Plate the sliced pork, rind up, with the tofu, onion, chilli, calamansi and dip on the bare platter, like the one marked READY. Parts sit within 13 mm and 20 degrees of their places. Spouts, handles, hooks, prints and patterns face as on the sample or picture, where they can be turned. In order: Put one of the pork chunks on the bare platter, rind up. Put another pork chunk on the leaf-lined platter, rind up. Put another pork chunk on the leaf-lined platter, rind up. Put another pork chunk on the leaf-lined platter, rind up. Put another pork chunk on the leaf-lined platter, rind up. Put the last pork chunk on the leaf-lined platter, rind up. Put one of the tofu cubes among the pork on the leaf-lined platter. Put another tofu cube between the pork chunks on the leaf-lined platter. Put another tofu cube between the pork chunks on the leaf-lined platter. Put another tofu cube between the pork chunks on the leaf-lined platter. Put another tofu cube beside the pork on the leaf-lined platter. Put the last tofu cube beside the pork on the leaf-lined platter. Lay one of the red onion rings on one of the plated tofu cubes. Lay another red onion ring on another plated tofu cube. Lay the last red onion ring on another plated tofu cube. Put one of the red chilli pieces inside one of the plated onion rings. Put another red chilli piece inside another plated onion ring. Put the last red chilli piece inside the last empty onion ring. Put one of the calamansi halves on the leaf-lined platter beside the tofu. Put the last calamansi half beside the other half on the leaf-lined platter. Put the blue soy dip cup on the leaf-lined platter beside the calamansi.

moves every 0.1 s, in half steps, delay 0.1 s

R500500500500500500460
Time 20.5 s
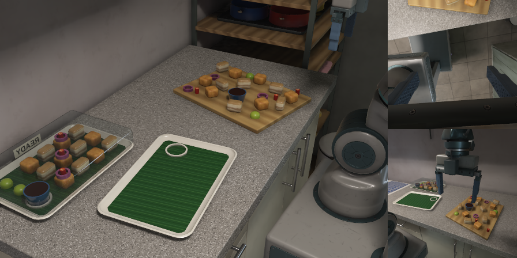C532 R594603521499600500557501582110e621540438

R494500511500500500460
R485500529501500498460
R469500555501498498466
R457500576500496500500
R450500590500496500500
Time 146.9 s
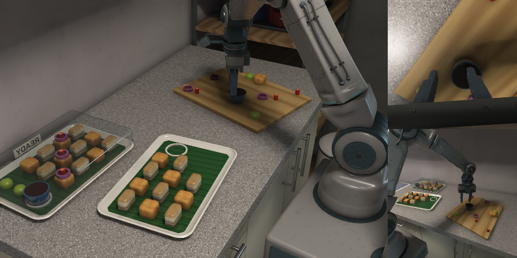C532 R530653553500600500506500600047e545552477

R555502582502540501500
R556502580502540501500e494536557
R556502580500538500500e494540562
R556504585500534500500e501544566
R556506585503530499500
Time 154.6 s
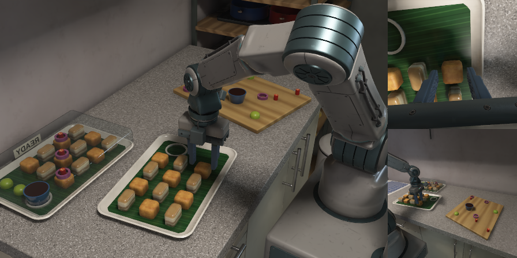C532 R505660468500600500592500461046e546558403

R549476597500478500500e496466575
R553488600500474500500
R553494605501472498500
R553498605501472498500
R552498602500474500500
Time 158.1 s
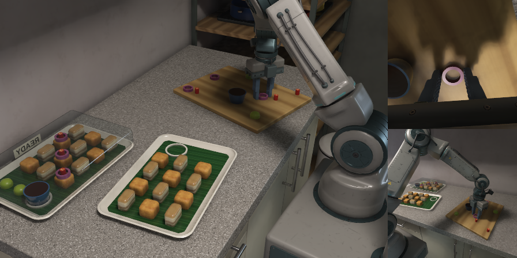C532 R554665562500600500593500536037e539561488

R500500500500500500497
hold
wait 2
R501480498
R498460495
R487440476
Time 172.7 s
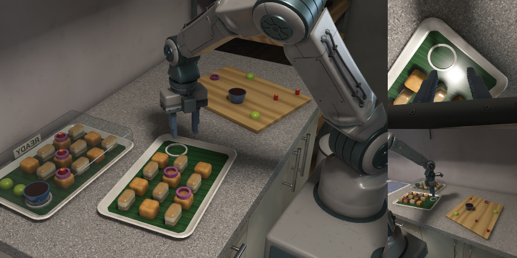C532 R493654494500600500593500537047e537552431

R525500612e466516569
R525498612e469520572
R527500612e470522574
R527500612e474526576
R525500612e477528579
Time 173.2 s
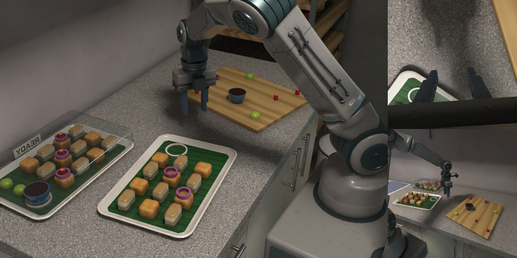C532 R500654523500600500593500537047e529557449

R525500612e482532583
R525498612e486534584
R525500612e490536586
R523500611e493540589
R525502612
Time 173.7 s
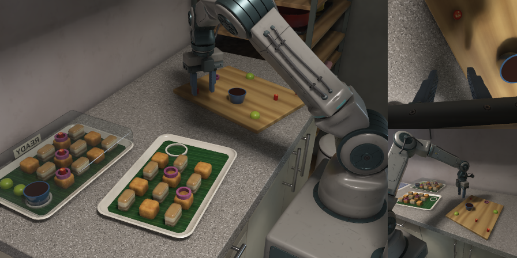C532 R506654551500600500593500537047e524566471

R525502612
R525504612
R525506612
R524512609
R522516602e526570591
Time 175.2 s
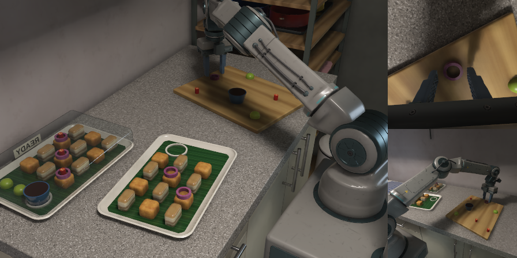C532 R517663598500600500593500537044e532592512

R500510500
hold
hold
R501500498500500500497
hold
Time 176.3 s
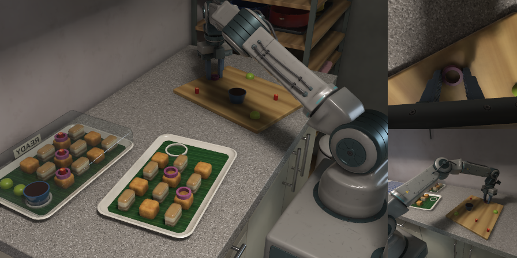C532 R517666598500600500593500537033e532593512

R498482493
R494466483
R485454454500502500500
R478456428500504500500
R470464408500506500500e466438413
R468476401500508500500e466446407
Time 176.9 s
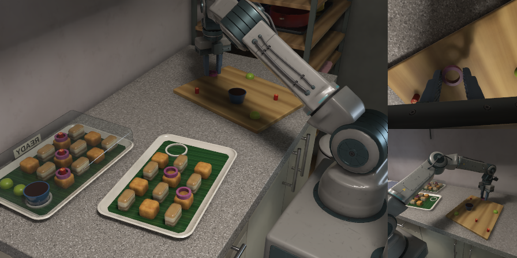C532 R514658590500600500593500536033e529585504

R467486398500508500500
R466490396498506499500
R469494395498506499500
R466500396500506500500
R468500396500508500500e492468412
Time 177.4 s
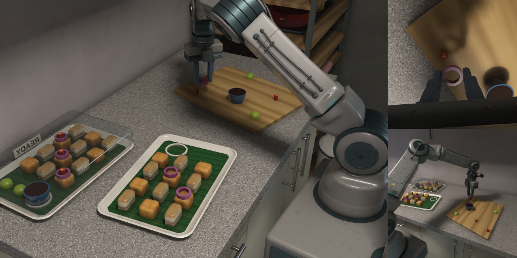C532 R506654564500600500595500530033e523571480

R468500396500508500500e493474414
R466500396498506499500e499476416
R466500396498506499500
R468500396500508500500
R468500396500508500500
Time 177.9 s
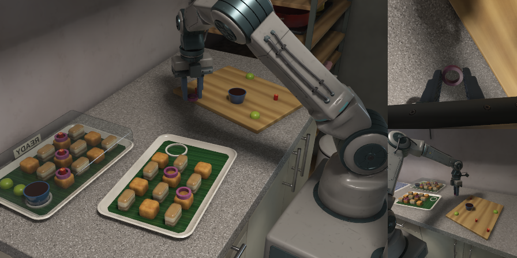C532 R497654537500600500597500524033e523564458

R468500396500506500500e511486423
R465500398500506500500
R466500396500506500500
R468500396498508499500
R468502396498508499500
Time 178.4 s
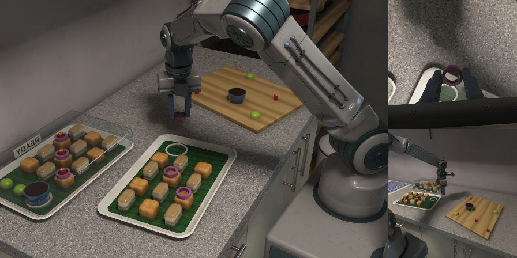C532 R488654510500600501598500517033e526559438

R465502398500506500500e516500433
R467502398500504500500e516504433
R471504404500504500500
R476506425
R483506449
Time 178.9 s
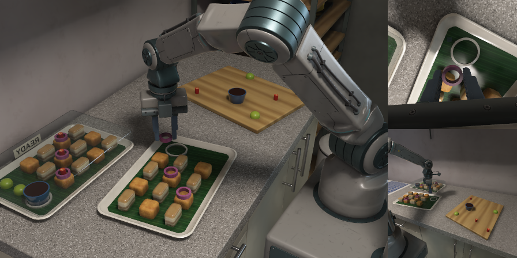C532 R480655483500600501599500512033e531559422

R490504475
hold
R498500499
hold
R500502500
R500512500
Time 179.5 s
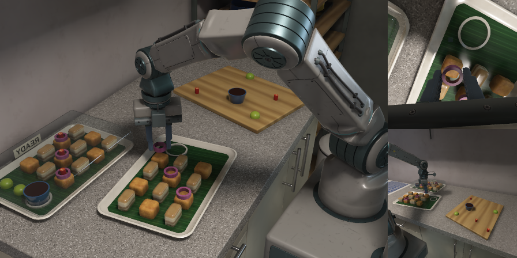C532 R477656476500600500599500512033e532559418

R500524500
R498526499
R500520500500502500500
R502512501
R500508500500500500511
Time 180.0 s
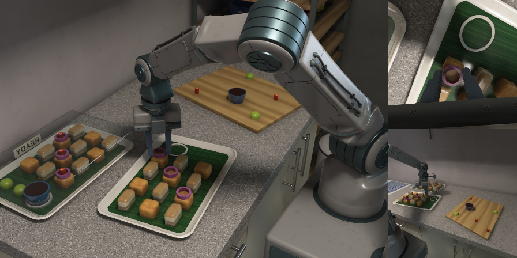C532 R477660476500600500599500511033e530561419

hold
R500500500
hold
hold
hold
R503484503
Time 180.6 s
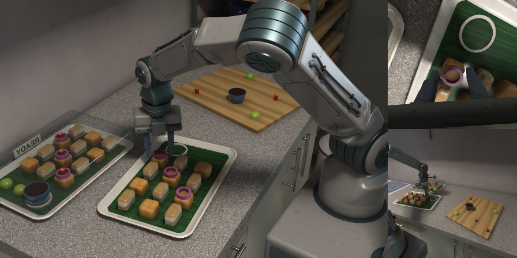C532 R477661476500600500599500511044e530561419

R509470510500500500482
R528466527e519480511
R551476547e520476520
R568484564e520474533
R579490574e519474541
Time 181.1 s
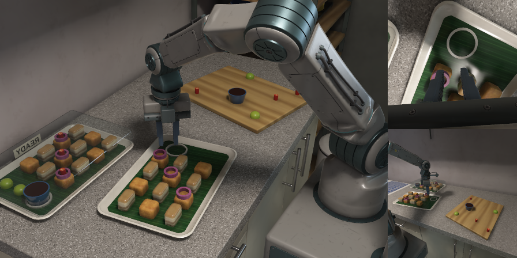C532 R484655483500600500599500511026e533558421

R582494579e517476547
R584496580e514478550
R584496580500500500500e511482551
R582498577e508486552
R582500577e508490554
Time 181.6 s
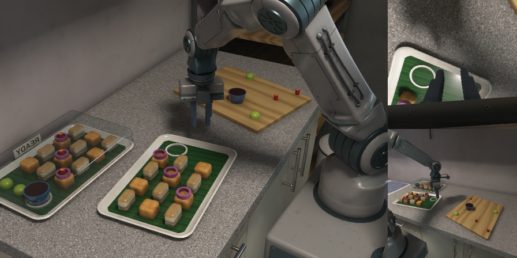C532 R506654503500600500599500511026e538551433

R582500579e505492557
R582500579e504494559
R582500579e502498563
R582500577e502502565
R582500579e501504566
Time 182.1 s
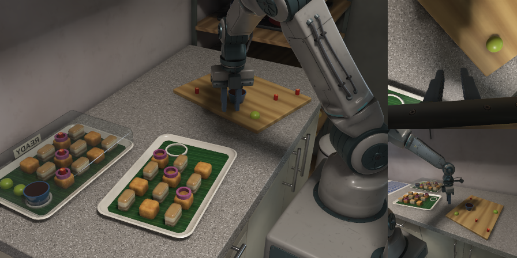C532 R527654524499600500599501511026e540549448

R584500580e500508568
R584502578499500497500
R582502577
R580504578
R580508578
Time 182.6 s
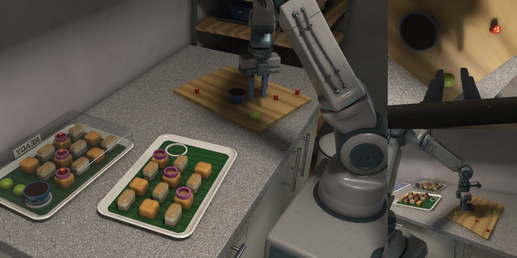C532 R548654544500600500599500512026e540551466

R576512573e506524575
R560516556e503524561
R540518536e503518544
R519512518e502510522
Re500504506
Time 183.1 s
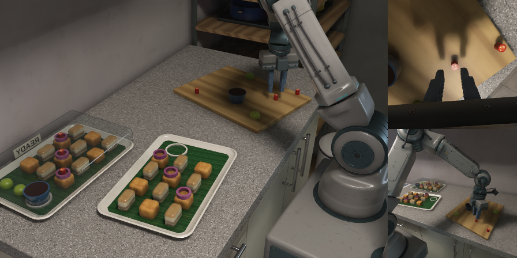C532 R564658558500600500599500511026e542556483

hold
hold
hold
R501514503
R502526505500500500497
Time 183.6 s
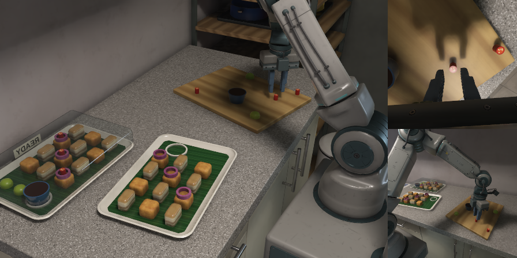C532 R564658559500600500599500512026e542557484

R503528503
R502520501499500502497
R500510500
R500504500500500500497
hold
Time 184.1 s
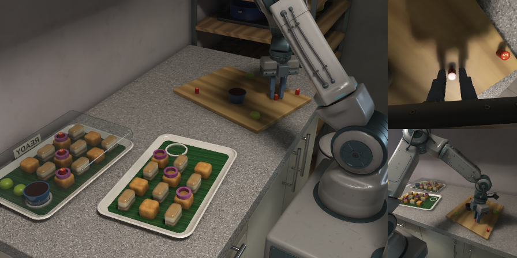C532 R564663559500600500599500511017e542559488

R500500500500500500497
R500500500
R500500500500500500497
hold
hold
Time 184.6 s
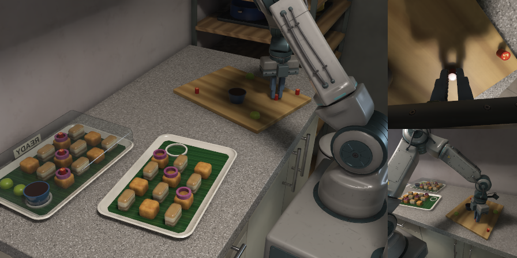C532 R564663559500600500599500511013e542559487

hold
R495482492
R488462481
R470452453
R457456426e504460414
R445468407e505460400
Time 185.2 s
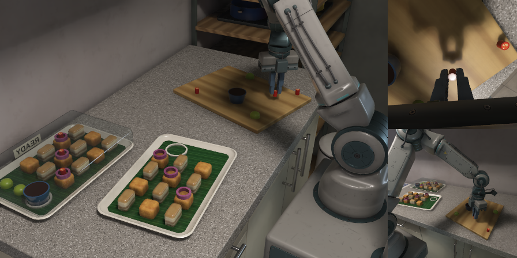C532 R561657555500600500599500511013e543555481

R440480401e513464400
R441490399500500500500e521468403
R441494399e525472409
R440496397e527476414
R440500397e526482418
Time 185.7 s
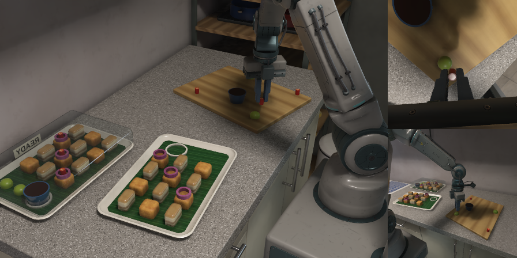C532 R546652530500600501599500511013e547546455

R439500399e525488420
R439500399e525494422
R439500399e522498423
R440500397e518504421
R440500397
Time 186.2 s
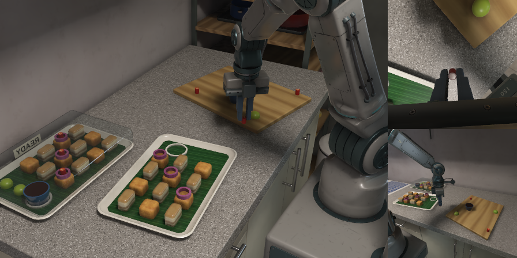C532 R531652504500600500599500511013e553543435

R440500397
R439500399
R437500398
R439500399499500502500
R439500399
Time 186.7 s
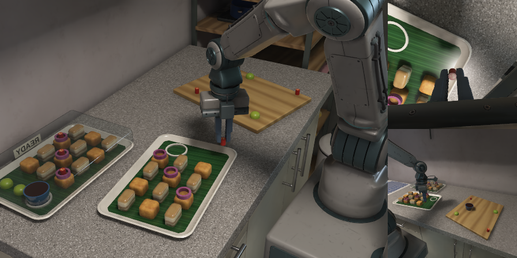C532 R515652477500600500599500511013e556547415

R441502399e507528434
R439502399500500500500e504530437
R441504399e503530446
R444504405e502528454
R456506424e500524466
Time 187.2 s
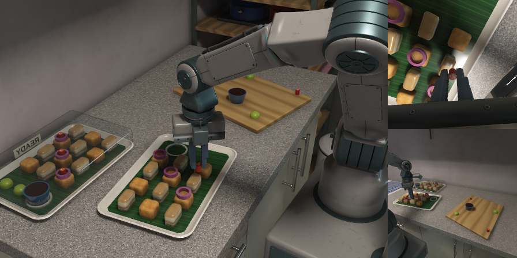C532 R500652451500600501599499511013e558554398

R468506448e498518476
R484504475
R493500491
hold
hold
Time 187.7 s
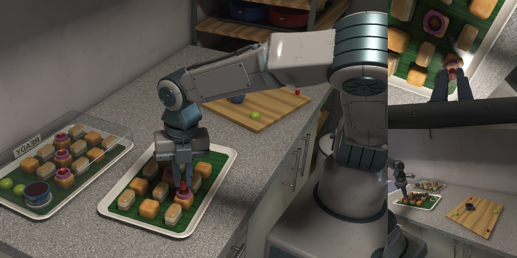C532 R492654438500600500599500511013e558558392

hold
hold
R501500503
hold
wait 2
R501512503
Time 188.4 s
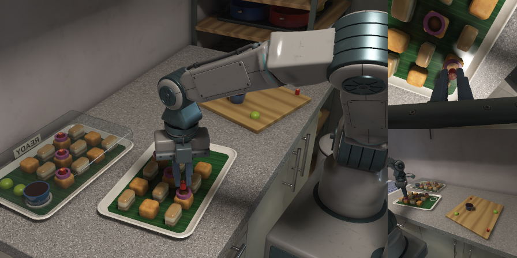C532 R492654439500600500599500511013e558558393

R503524503
R503526503
R500520500
R500512500
R500506500500500500512
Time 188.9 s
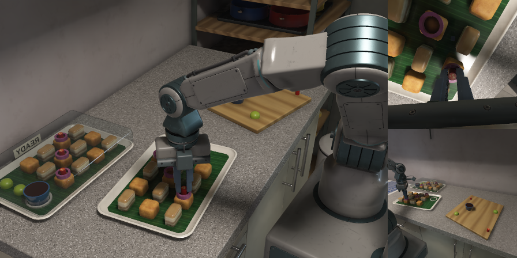C532 R493659439500600500599500511013e556559393

hold
hold
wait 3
R500486511
R502474524
R505472557
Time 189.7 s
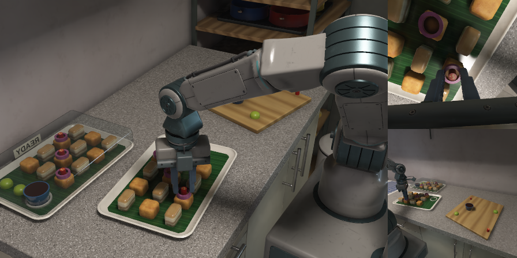C532 R493658440500600500599500511025e556559393

R507478586
R507486607e460486549
R508490612e455492554
R508494612e451494559
R507496613e449498562
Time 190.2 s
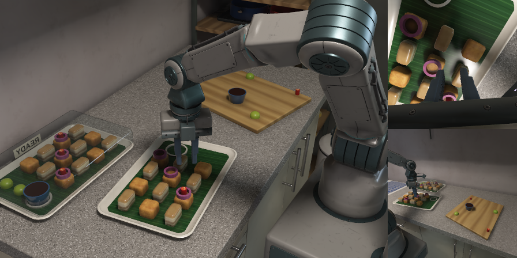C532 R494653461500600500599500511025e549555404

R507498613e449502564
R508500612e450506567
R508500612e450508571
R507500613e451512574
R505500613e453516574
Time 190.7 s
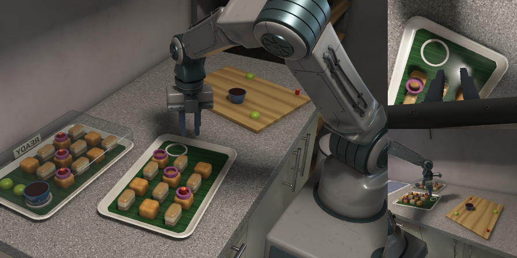C532 R496652490500600500599500511025e536555422

R506500611e455520577
R508500612e458522580
R507500613e463524584
R505500613e466528586
R506500611e470532587
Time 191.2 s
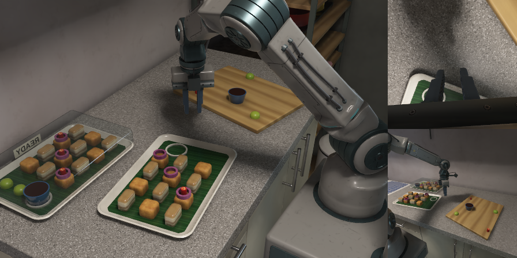C532 R498653520500600500599500511025e525561442

R508500612e474534588
R508502612
R507504613
R506508611500500500500
R505512608
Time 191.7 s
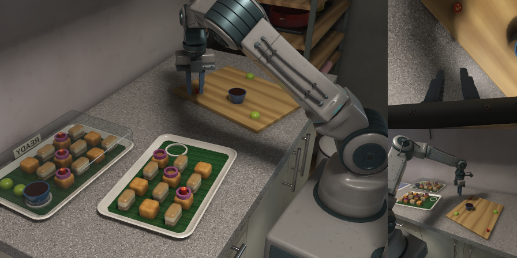C532 R500653549500600500599500511025e519570466

R505516602e497554588
R505520579
R503522550
R501514522
R502504507
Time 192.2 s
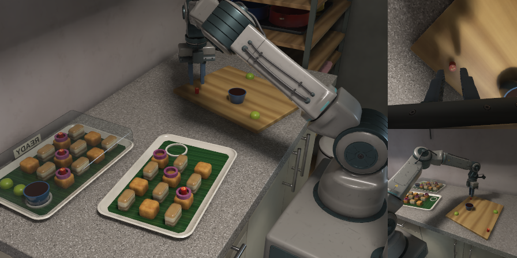C532 R501658571500600499599500511025e518581486

hold
hold
R500500500
hold
hold
R498500499
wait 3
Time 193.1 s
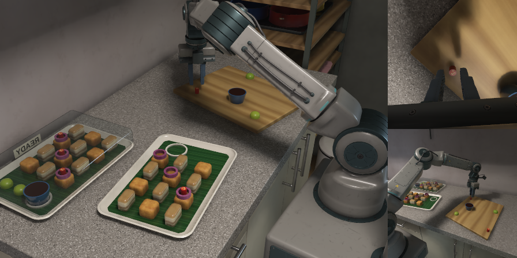C532 R501658572500600500599500511025e518582487

R501514496
R503526492500500500497
R502528494
R501520496500500500497
R500512500
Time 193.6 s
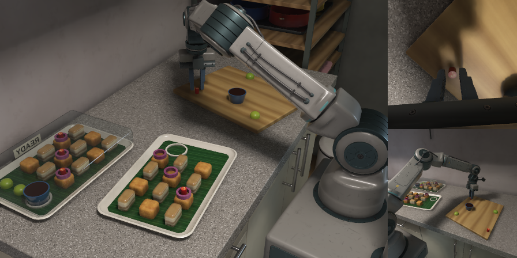C532 R501663571500600500599500511019e518583487

hold
hold
R500498500500500500497
hold
R500498500500500500497
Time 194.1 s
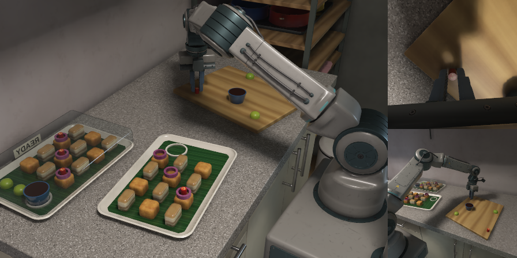C532 R501664571500600500599500511016e517583487

hold
R502500501500500500497
hold
hold
R500500500500500500496
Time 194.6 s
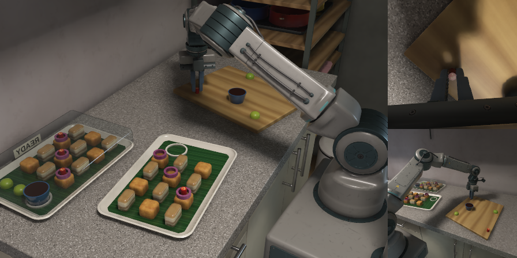C532 R502664571500600500599500511013e517583487

R500500500500500500509
R499496497500500500509
R496482492
R494466481
R488456453
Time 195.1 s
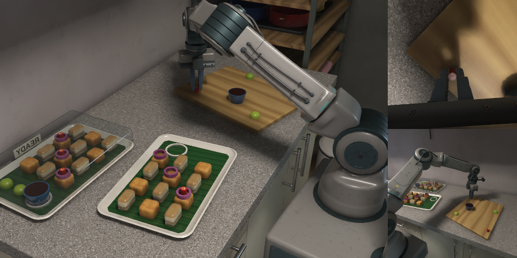C532 R501661570500600500599500511013e518582486

R482456423e495458426
R475466401e495458409
R473478394e499460406
R474486392e504464408
R474490392e507466411
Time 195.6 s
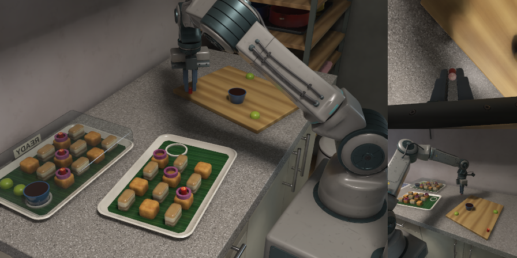C532 R495653548500600500599500512013e517572468

R474496392e511472412
R474500392e514476416
R474500392e518478417
R472500392500500500500e522480418
R472500392e523484421
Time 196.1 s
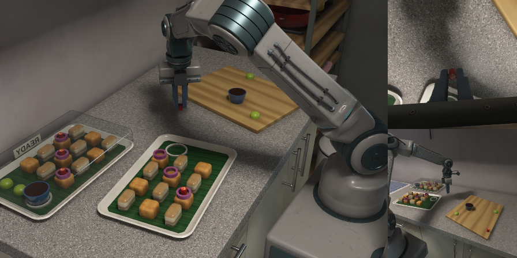C532 R488652520500600500599500511013e520565445

R472502392e524488424
R474500392e526490429
R474502392e527492431
R473502394e527496433
R475504401e525500439
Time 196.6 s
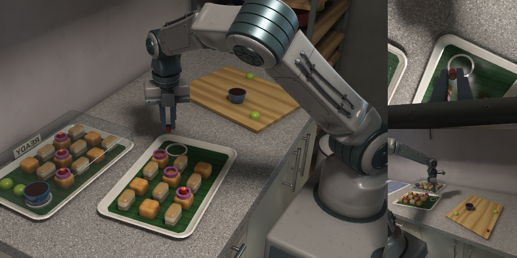C532 R481652492500600500599500511013e527562426

R480506420
R487508444
R491504471
hold
hold
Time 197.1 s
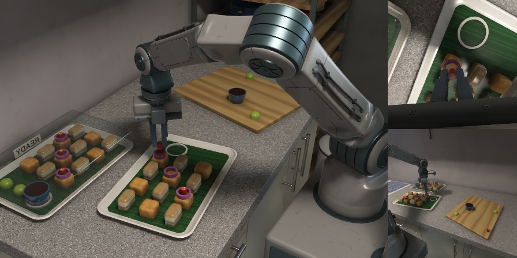C532 R477653476500600500599500511013e531562415

hold
hold
R500514500
R500526500
R500528500
